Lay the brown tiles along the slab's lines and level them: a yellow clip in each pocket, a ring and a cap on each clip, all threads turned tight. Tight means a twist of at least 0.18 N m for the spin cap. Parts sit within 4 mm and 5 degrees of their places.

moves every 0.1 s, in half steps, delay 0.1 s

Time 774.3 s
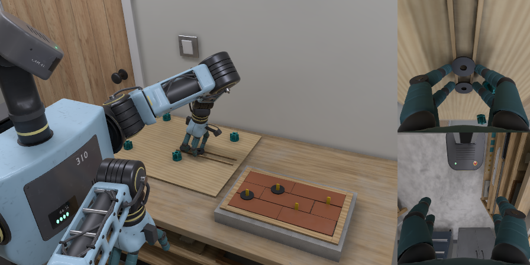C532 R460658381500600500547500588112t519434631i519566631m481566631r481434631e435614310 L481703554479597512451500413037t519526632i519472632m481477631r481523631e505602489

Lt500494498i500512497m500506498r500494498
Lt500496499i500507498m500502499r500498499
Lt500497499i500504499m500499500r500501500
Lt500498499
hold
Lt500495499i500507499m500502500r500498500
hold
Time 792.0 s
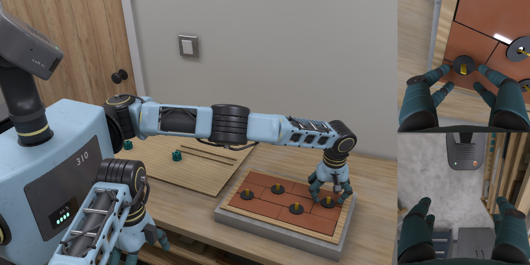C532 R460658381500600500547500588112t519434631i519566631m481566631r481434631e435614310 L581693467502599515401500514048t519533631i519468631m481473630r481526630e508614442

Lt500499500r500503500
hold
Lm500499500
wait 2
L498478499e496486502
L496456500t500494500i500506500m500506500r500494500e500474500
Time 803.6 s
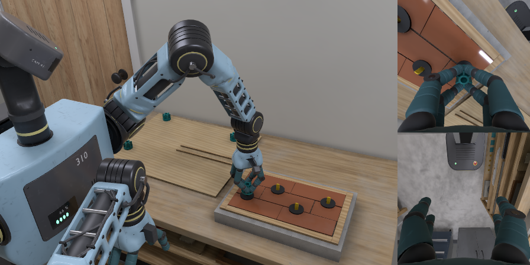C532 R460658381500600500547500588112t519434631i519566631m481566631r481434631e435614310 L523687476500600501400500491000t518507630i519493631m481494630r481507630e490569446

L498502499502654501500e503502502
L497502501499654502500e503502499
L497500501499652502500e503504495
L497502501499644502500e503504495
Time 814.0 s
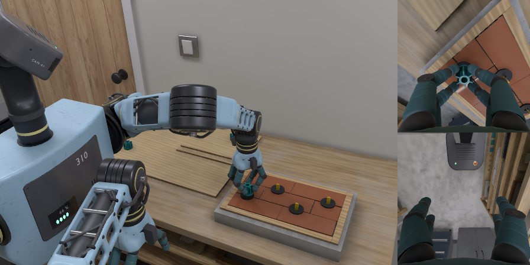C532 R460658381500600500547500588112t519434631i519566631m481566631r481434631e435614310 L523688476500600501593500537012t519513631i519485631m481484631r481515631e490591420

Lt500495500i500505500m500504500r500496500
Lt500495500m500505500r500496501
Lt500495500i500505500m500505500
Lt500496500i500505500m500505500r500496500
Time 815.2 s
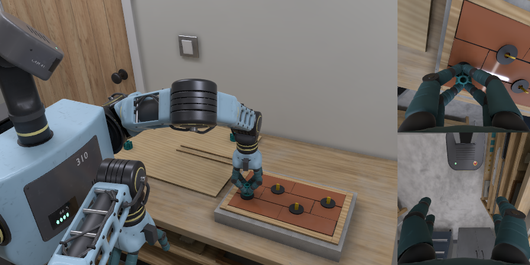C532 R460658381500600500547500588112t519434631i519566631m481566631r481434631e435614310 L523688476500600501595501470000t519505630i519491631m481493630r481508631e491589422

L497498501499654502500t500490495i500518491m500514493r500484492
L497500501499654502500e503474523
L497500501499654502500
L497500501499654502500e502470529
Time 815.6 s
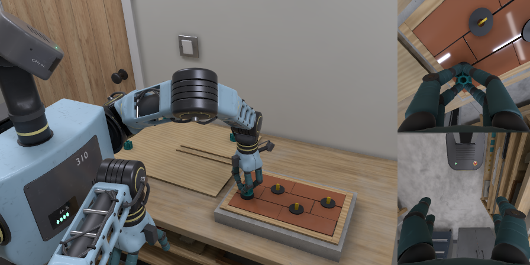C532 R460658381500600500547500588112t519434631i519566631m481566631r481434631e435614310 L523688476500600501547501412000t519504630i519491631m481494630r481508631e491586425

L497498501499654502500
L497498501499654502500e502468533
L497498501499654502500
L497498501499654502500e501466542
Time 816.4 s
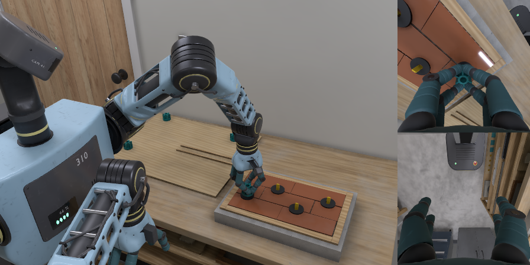C532 R460658381500600500547500588112t519434631i519566631m481566631r481434631e435614310 L523689476500600501401500483000t519504630i519491631m481494630r481508631e491575437

L497498501499654502500
L497498501499654502500e499482541
L497500501499654502500e501490526
L497500501501646503500e501498510
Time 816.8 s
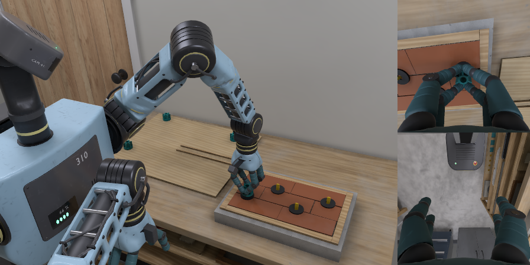C532 R460658381500600500547500588112t519434631i519566631m481566631r481434631e435614310 L523689476500600501425500566000t519504630i519491631m481494630r481508631e491570447

L498500499502636501500i500517492m500512494r500486493e501500503
L498498499502612501500t500496498i500508497m500505498r500494497
L497498501500586500500t500501500i500499500m500499500r500501500
L497498501500558500500t500503500i500497500m500497500r500503500
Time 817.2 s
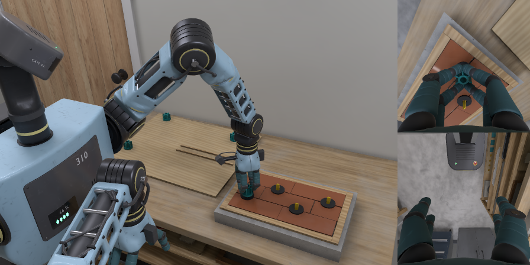C532 R460658381500600500547500588112t519434631i519566631m481566631r481434631e435614310 L523689476500600501491499600000t519505630i519491631m481494630r481508631e491569449

L497498501500536500500t500504500i500496500m500495500r500504500
L498500499500512500500t500514500i500488499m500487500r500512499
L498498499500488500500t500516500i500488499m500484500r500510500
L497498498500454500500t499516500i500493500m500484500
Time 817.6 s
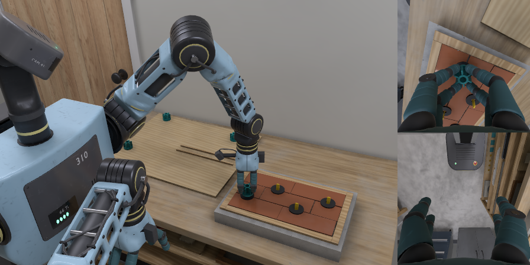C532 R460658381500600500547500588112t519434631i519566631m481566631r481434631e435614310 L523689476500600501511499599014t519513631i519483631m481487630r481515631e491568452

L497498498501420498500t499507500i500499500m500489500r500503500
L496498500501388498500t500500501m500499500
L497500501501366498500t500496501m500504501
L498500499499354497500e505534440
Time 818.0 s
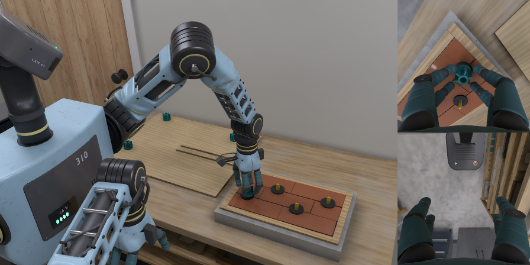C532 R460658381500600500547500588112t519434631i519566631m481566631r481434631e435614310 L523689476500600501464499593027t518523631i519480631m481475630r481520631e491570446

L498500499499348497500t500498500
L498498499499346497500m500502500e501534450
L497498501501346498500
L497498501501346498500e500534456
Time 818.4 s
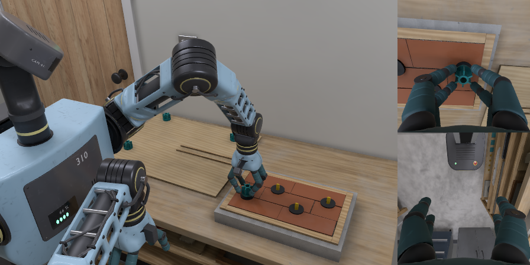C532 R460658381500600500547500588112t519434631i519566631m481566631r481434631e435614310 L523689476500600501405499532024t519520631i519480631m481479631r481520631e492576436

L497498501501346498500
L498498499499346497500
L498500499499346497500e499530469
L498500499501346498500
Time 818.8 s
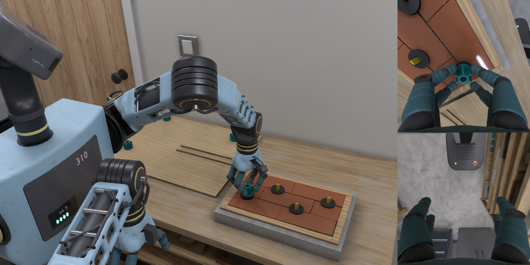C532 R460658381500600500547500588112t519434631i519566631m481566631r481434631e435614310 L523689476499600501415500447024t519520631i519480631m481480631r481520631e492582429

L497500501501346498500e498526476
L497498501501346498500
L497498501502346497500e498522480
L497498501501346498500
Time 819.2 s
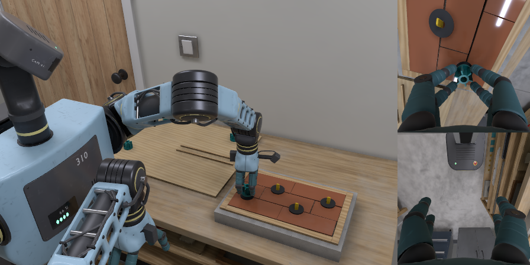C532 R460658381500600500547500588112t519434631i519566631m481566631r481434631e435614310 L523689476499600501489501401024t519520631i519480631m481480631r481520631e491587425

L498500499501346498500
L498500499499346497500e497520485
L498500499501346498500
L497498501501346498500e497514489
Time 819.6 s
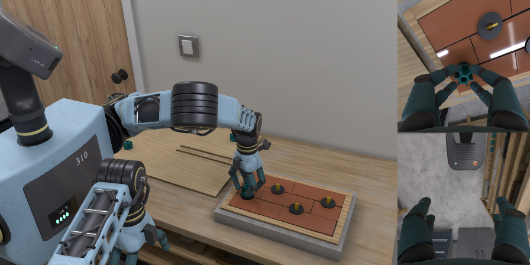C532 R460658381500600500547500588112t519434631i519566631m481566631r481434631e435614310 L523689476500600501570501429024t519520631i519480631m481480631r481520631e491591421

L497498501501346498500
L497498501501362498500
L497498501501384498500t500497500i500502500m500502500r500498500e500512493
L497500501501418498500t500494500i500505500m500505500r500495500
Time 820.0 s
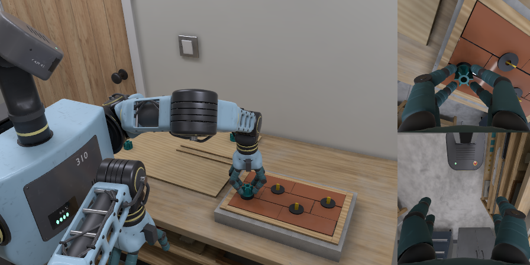C532 R460658381500600500547500588112t519434631i519566631m481566631r481434631e435614310 L523689476500600501600500497024t519520631i519480631m481480631r481520631e491593419

L498500499501446498500
L498500499500470500500t500494500i500505500m500505500r500496500
Lt500499500i500505500m500501500r500495500
Li500505500
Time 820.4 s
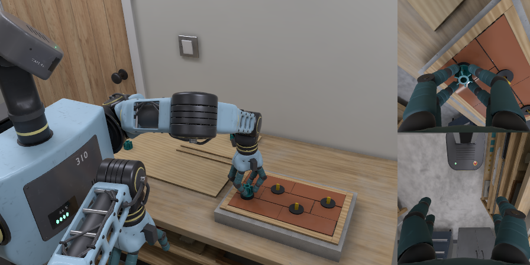C532 R460658381500600500547500588112t519434631i519566631m481566631r481434631e435614310 L523689476500600501593500537014t519515632i519485631m481484631r481516631e490594419

L497498501i500505500r500496500
Li500505500r500495500
Li500505500
Lt500498500i500501500m500501500r500499500
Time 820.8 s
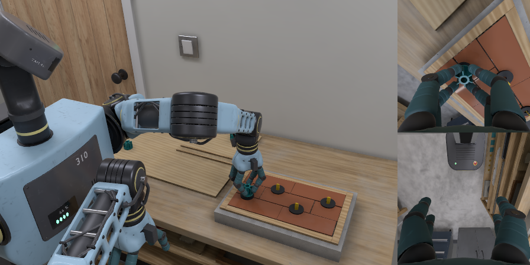C532 R460658381500600500547500588112t519434631i519566631m481566631r481434631e435614310 L523689476499600501593500538009t519515632i519490631m481483631r481511631e491594419

L497500501500514500500t500494498i500506497m500508497r500494497e503486511
L497500501500538500500t500490496i500512494m500514495r500488494e504472521
L497500501500574500500t500489495i500516492m500517493r500484492
L498498499500610500500t500494497i500511494m500511495r500489494e502474520
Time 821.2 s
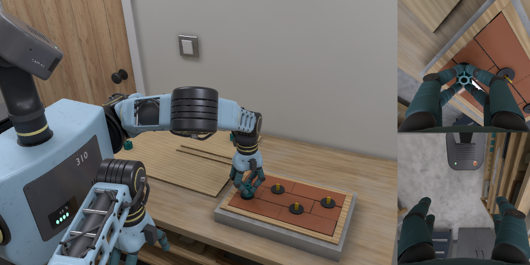C532 R460658381500600500547500588112t519434631i519566631m481566631r481434631e435614310 L523689476499600501596500527000t519509630i519494630m481491629r481507629e491592420

L498498499499636502500m500507497r500491496
L498496499499650502500t500494497i500511494m500508496r500489495e503478518
L497498501499654502500
L497498501500654500500e501474522
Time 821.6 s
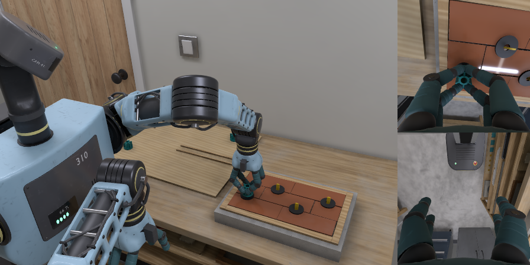C532 R460658381500600500547500588112t519434631i519566631m481566631r481434631e435614310 L523689476499600501588501452000t519508629i519494629m481492628r481507629e491588423

L497498501500654500500t500495498
L496498500499654502500e501472526
L496498500499654502500
L497498498499654502500
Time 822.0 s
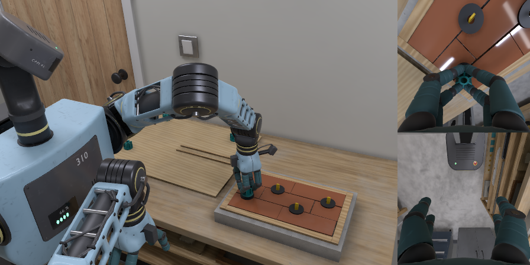C532 R460658381500600500547500588112t519434631i519566631m481566631r481434631e435614310 L523689476500600501529501404000t519509629i519494629m481492628r481507629e492584427

L497498501499654502500
L497498501501654503500
L497498501501654503500e502474533
L497498501499654502500
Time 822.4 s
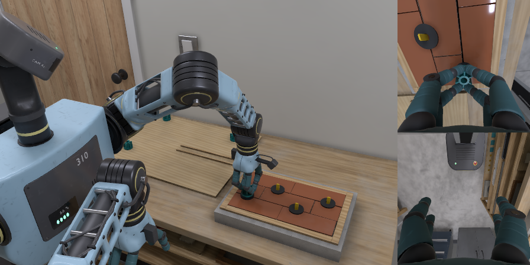C532 R460658381500600500547500588112t519434631i519566631m481566631r481434631e435614310 L523690476500600501435501424000t519509629i519495629m481492628r481507629e492580431

L496498500499654502500
L496498502499654502500e500468551
L497498501500654500500
L497498501499656502500
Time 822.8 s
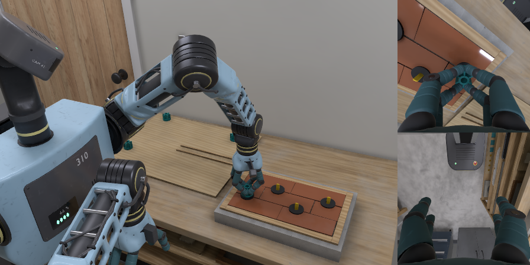C532 R460658381500600500547500588112t519434631i519566631m481566631r481434631e435614310 L523690476500600501400500492000t519509629i519495629m481492629r481506629e492575439

L497498501501654503500
L497498501501654503500e499484534
L498498499500646500500e499492518
L498498499500636500500i500510495r500490495e501498505
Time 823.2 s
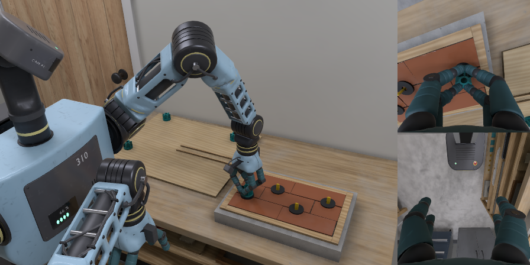C532 R460658381500600500547500588112t519434631i519566631m481566631r481434631e435614310 L523690476499600501431499573000t519509629i519495629m481492629r481506629e492571448

L497498501500614500500t500498499i500505498m500504499r500495498
L497496501502588501500t500501500i500499500m500499500r500501500
L497496501500562500500t500503500i500498500m500498500r500502500
L497498501500540500500t500504500i500496500m500496500r500504500
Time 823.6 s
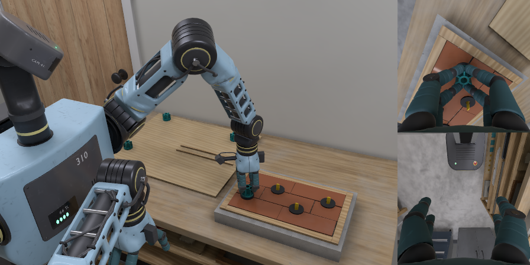C532 R460658381500600500547500588112t519434631i519566631m481566631r481434631e435614310 L523690476500600501499499600000t519509629i519493630m481491629r481508630e492570450

L497498501500516500500t500507501i500490500m500491501r500510500
L498498499500492500500t500507501i500488500m500491501r500512500
L497498498500458500500t500506502i500489501m500490502r500509501
L497498498500422500500t500504501i500495501
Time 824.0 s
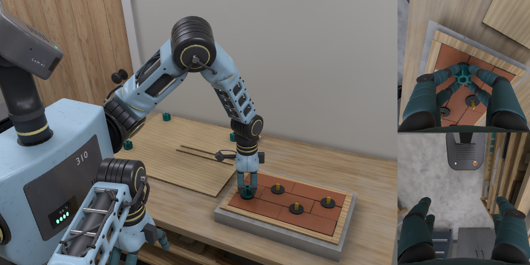C532 R460658381500600500547500588112t519434631i519566631m481566631r481434631e435614310 L523690477500600501507499600018t519516630i519483630m481483630r481517630e491569452

L496500500501390498500m500498501
L498498499501366498500
L498498499501354498500t500501500e503532439
L498498499499348497500
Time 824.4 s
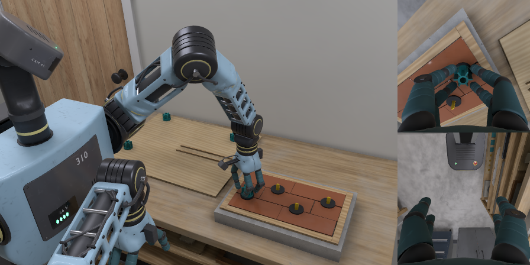C532 R460658381500600500547500588112t519434631i519566631m481566631r481434631e435614310 L523690476499600501447498585024t519519631i519480631m481480631r481520631e492572444

L498500499499348497500
L497500501499346497500
L497498501501346498500e499536453
L498498499501346498500
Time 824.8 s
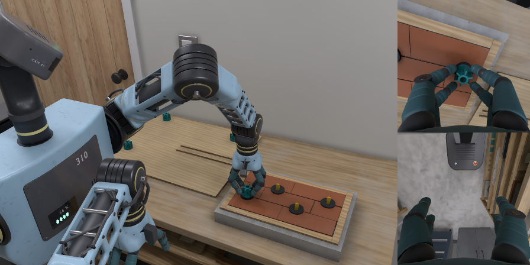C532 R460658381500600500547500588112t519434631i519566631m481566631r481434631e435614310 L523690476499600501401499512024t519520631i519480631m481480631r481520631e492578434

L498498499501346498500
L498500499500346496500e497530468
L497500501500346496500
L497498501501346498500e499524478
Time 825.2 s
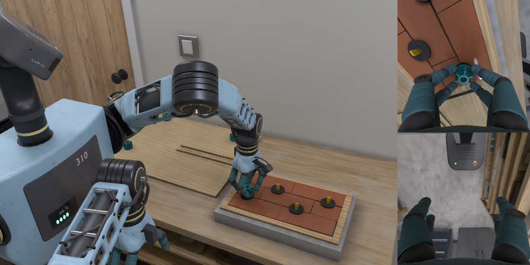C532 R460658381500600500547500588112t519434631i519566631m481566631r481434631e435614310 L523690476500600501428500430024t519520631i519480631m481480631r481520631e492584428

L497498501501346498500
L497498501501346498500e499524481
L498500499499346497500
L498500499499346497500
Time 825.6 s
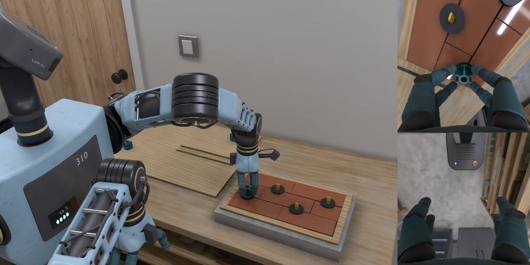C532 R460658381500600500547500588112t519434631i519566631m481566631r481434631e435614310 L523690476499600501498501400024t519520631i519480631m481480631r481520631e492588424

L497498501501346498500e497520485
L497498501501346498500
L497498501501346498500e499516490
L497500501501346498500
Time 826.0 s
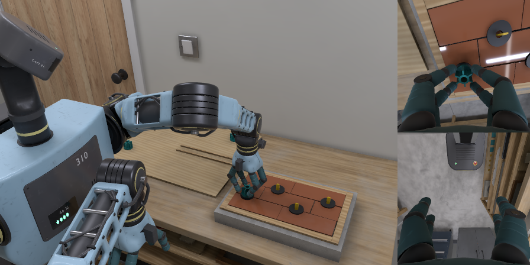C532 R460658381500600500547500588112t519434631i519566631m481566631r481434631e435614310 L523689476500600501583501445024t519520631i519480631m481480631r481520631e491591421

L498500499501360498500
L498500499501382498500t500499500i500501500e498512492
L498498499501414498500t500495500i500505500m500504500r500496500
L497498501498442499500
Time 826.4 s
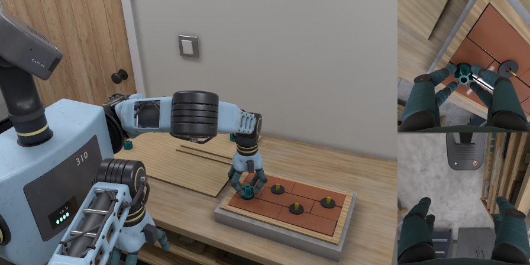C532 R460658381500600500547500588112t519434631i519566631m481566631r481434631e435614310 L523690476500600501598500519023t519520631i519480631m481480631r481520631e491594419

L497498501500468500500t500495500i500505500m500504500r500496500
Lt500495500i500505500m500504500r500496500
Lt500495500i500505500m500504500r500496500
Lt500495500i500505500m500499500r500496500
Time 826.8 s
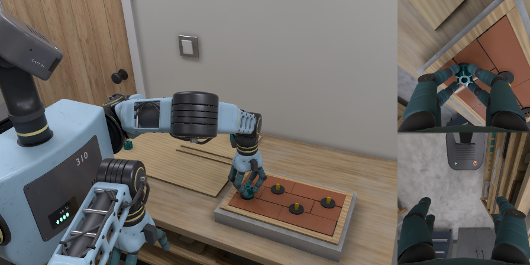C532 R460658381500600500547500588112t519434631i519566631m481566631r481434631e435614310 L523690476499600501592500538011t519513631i519486631m481484631r481515631e491594419

Lt500495500i500505500r500496500
Lt500495500i500505500r500496500
Lt500495500i500505500r500496500
Lt500496500i500501500r500496500
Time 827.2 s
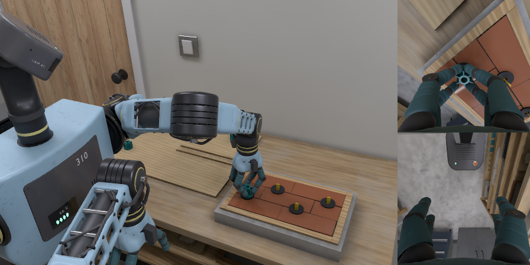C532 R460658381500600500547500588112t519434631i519566631m481566631r481434631e435614310 L523690476499600501592500538001t519508631i519491631m481483631r481511631e491594419

L498498499498504499500t500498499i500504498m500503499r500498499
L498500499500540500500t500493496i500513494m500512496r500489495
L497500501500586500500t500488493i500522488m500521491r500481490e501492505
L497500501500622500500t500484491i500526485m500523489r500477487
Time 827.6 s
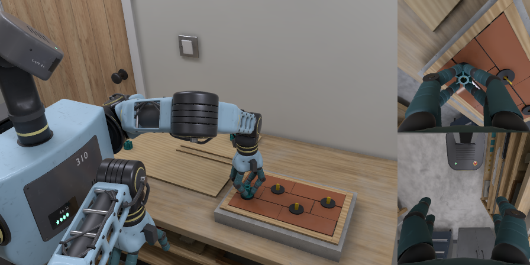C532 R460658381500600500547500588112t519434631i519566631m481566631r481434631e435614310 L523690476500600501596500528000t519506631i519492631m481488629r481508630e491594419

L496498500499636502500r500482490e503484511
L496498500499640502500m500515492
L497498498499642502500t499486492
L497498498499642502500r500482489e502484513
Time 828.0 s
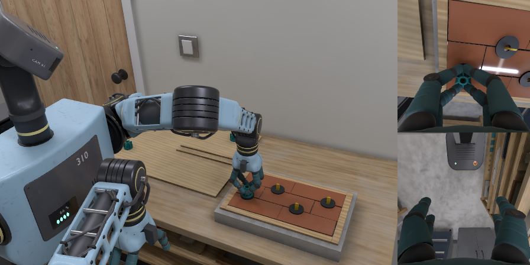C532 R460658381500600500547500588112t519434631i519566631m481566631r481434631e435614310 L523690476500600501588501453000t519505630i519493630m481492628r481506629e491592421

L496498500499642502500
L496498500500642500500
L496498500499642502500e503480515
L496498500499642502500
